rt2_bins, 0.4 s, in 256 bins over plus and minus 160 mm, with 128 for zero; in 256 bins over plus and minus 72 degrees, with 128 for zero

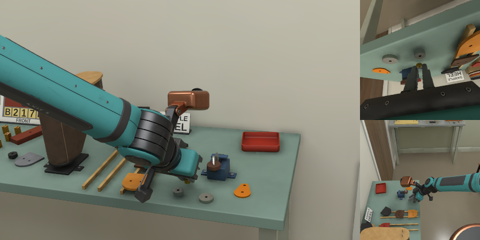R 407 -503 33, 61 -31 -73, 45 89 0, 12. Camera -441 -499 534, 92 0 -40, -3 -100 -7

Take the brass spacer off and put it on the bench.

0 128 129 120 128 128 128 255
